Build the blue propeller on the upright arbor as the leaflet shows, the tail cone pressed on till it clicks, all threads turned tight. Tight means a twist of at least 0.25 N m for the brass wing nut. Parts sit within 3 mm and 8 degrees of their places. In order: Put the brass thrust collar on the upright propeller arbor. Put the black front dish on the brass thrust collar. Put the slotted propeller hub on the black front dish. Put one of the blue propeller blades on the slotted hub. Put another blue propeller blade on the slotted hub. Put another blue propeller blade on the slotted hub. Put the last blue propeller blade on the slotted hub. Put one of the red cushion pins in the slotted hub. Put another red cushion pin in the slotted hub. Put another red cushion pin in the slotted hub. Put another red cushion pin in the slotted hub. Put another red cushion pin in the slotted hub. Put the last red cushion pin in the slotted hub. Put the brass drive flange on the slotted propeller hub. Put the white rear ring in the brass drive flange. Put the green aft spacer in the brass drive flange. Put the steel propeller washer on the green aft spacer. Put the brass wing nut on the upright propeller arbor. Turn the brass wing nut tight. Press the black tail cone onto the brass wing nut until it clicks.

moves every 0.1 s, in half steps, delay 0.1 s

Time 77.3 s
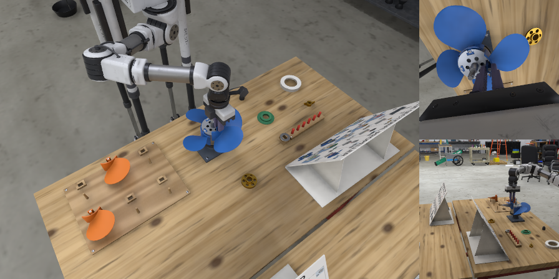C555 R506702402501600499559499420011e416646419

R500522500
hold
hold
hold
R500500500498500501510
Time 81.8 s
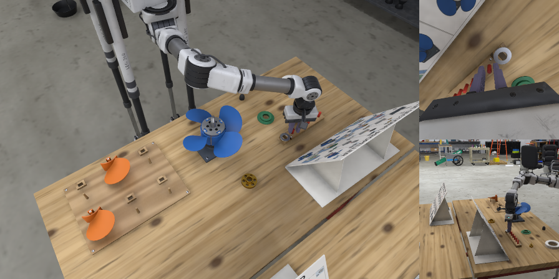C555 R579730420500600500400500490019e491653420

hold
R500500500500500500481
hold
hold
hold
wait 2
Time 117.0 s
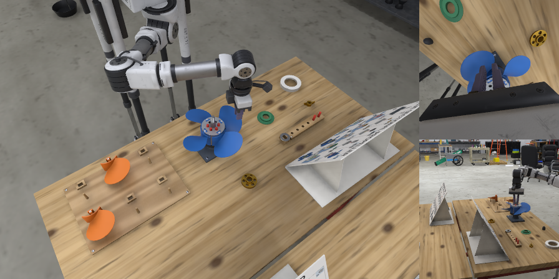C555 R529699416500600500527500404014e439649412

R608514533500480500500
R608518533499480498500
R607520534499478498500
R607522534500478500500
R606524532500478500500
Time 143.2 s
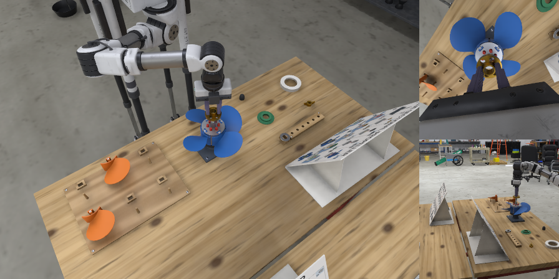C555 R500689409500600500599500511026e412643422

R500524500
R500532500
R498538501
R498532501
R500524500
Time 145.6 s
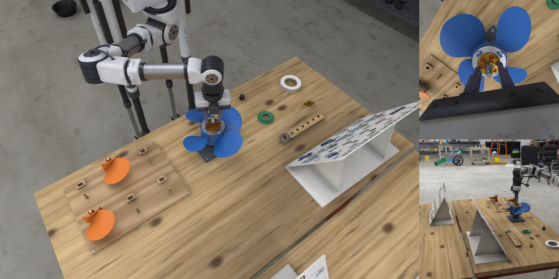C555 R500695409500600500599500512036e411647421

R521442521
R544466541
R564490561
R575504571500500500540
R580514577500502500540e580476482
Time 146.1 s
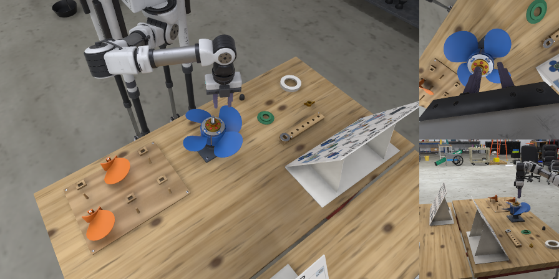C555 R515689423500600500599500512036e423640418

R582520576500502500540
R580524577500500500540
R580528577502500499540
R580530575502500499540
R580530575500500500540
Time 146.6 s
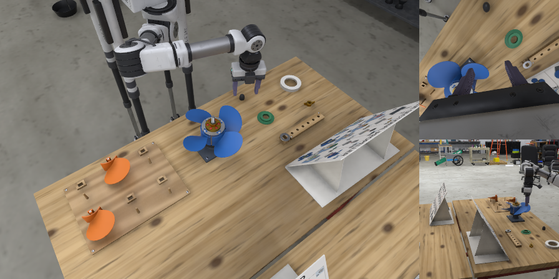C555 R534696441499600500599501511082e448637415

R580530575499500498528
R579532574
R577536574502502499500
R577538574
R577538574
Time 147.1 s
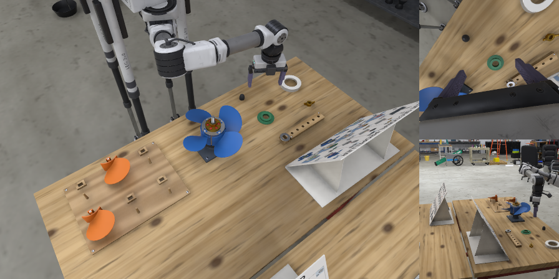C555 R557706463499600500599501510110e476639418

R576538573
R576540573
R575544571
R574548569
R572550568499502498500
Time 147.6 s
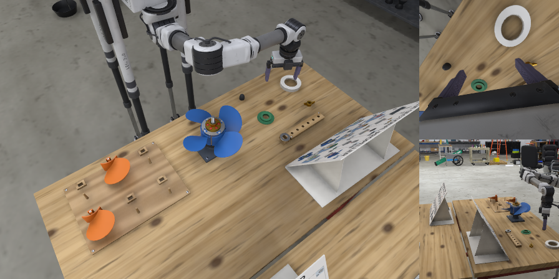C555 R575716480499600500599501510110e502646429

R568554565
R563556559
R543550540
R523538520
R509520505
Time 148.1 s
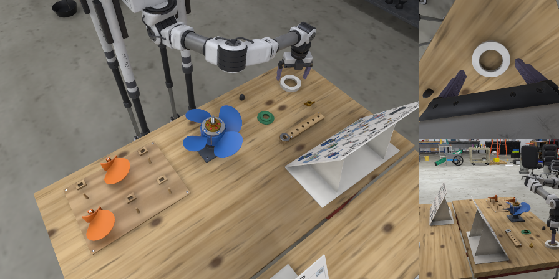C555 R588729493499600500600501509110e517654440

hold
hold
R500500500
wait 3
R500508500
R500518500
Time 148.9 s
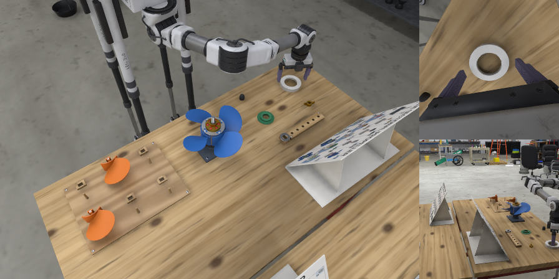C555 R588731493500600500600500510110e517655440

R500528500
R500530500
R500520500
hold
hold
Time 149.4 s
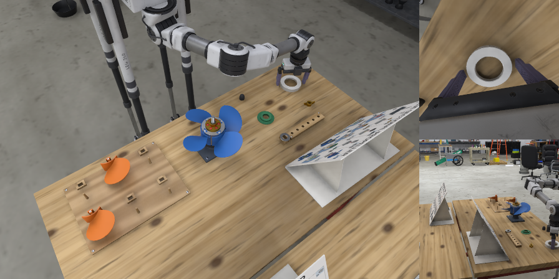C555 R588736493500600500600500510110e518658440

R500500500500500500460
R500500500500500500460
R500500500500500500460
hold
R500500500500500500460
R500500500500500500490
R500500500500500500490
R500500500500500500490
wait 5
R498484496
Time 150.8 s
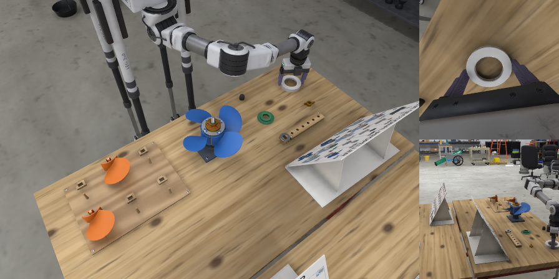C555 R588736493500600500600500510093e518658440

R491466491
R473446475
R454436458
R440434442
R432438435
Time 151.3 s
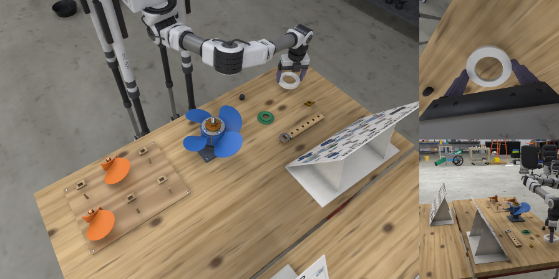C555 R580722485500600500600500510093e508649432

R428442432
R428446432
R427448430
R427450428
R425452429
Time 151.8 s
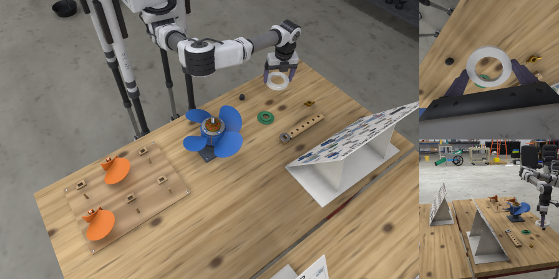C555 R563709469500600500600500510093e483640420

R425454429
R424456427e400500474
R424458427e400518474
R424460427e401514482
R423460426
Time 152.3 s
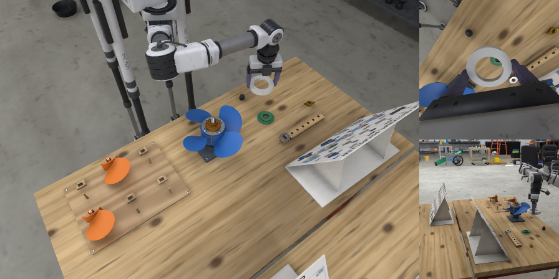C555 R543698450500600500600500510093e457640414

R423462426
R423464426
R422466424
R420468425500500500500e406492520
R420474425e412492524
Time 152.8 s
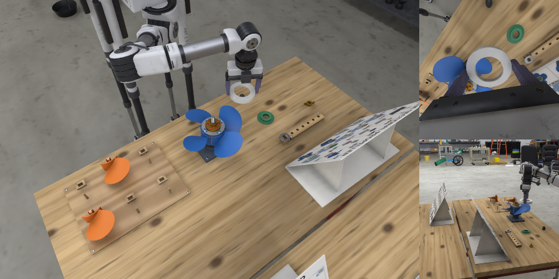C555 R520687428500600500600500510093e431640416

R420480425e421502524
R423492426e428514521
R427502430
R450516450
R475524474
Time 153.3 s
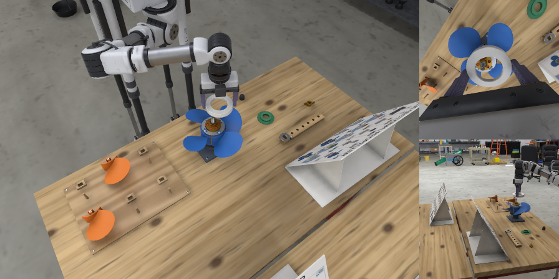C555 R501686410500600501600500510093e413644421

R491518491
hold
hold
R501500502
hold
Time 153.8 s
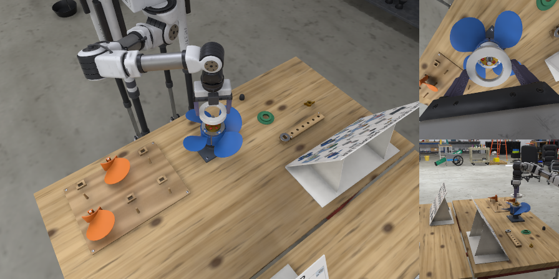C555 R500688409500600500600500510093e412645421

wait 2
R500508500
R503516501
R501524502
R500530500
R500542500
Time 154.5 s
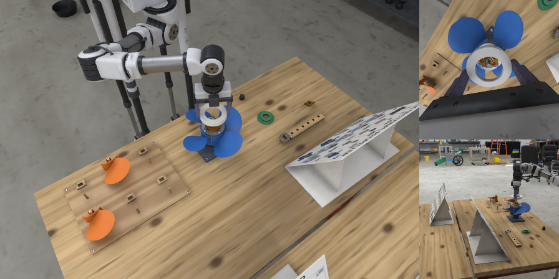C555 R500693409500600500600500510093e412647421

R500550500
R500542500
R500528500
R500522500
R500522500
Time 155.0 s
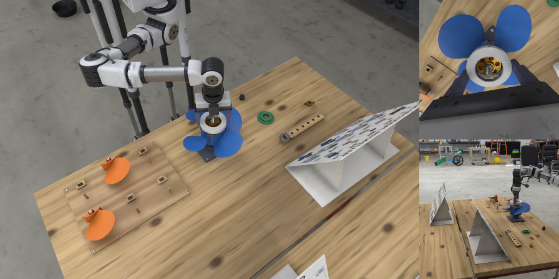C555 R501702409500600500600500510093e411652420

R500520500
R500516500
R500510500
hold
hold
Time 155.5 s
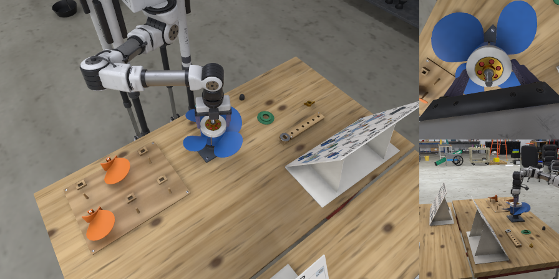C555 R500707409500600500600500510093e411654420

R500500500500500500511
hold
hold
hold
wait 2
R500486500
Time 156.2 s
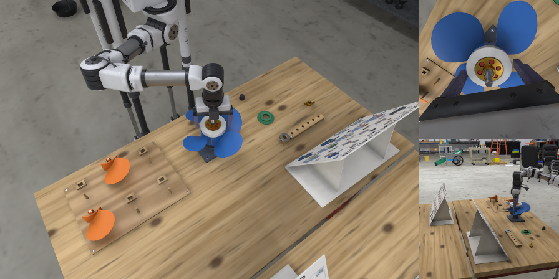C555 R500707409500600500600500510104e411654420

R502472504
R511464519500504500500
R524464542500506500500
R542466562500510500500
R559472574500514500460
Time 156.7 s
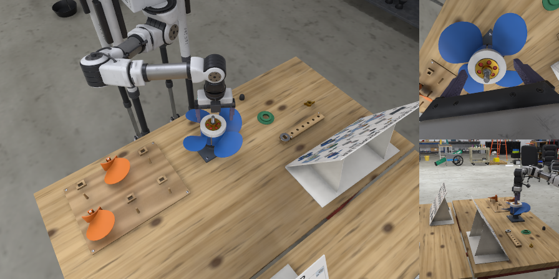C555 R504699415500600500600500506104e415648419

R571480577500516500460
R579488574500516500460
R584498566500516500500
R589510558502516499461
R594522549502516499500
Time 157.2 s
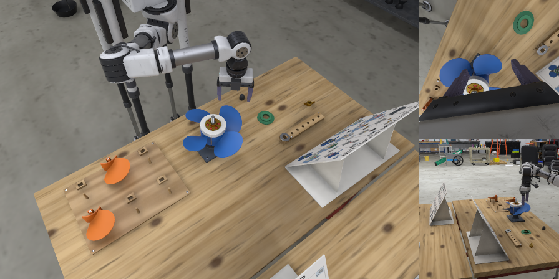C555 R524696434499600499600501492080e439641414

R595534542502514499500
R590548531500514500500
R583562521499512498500
R570576513499510498500
R559588508499508498500
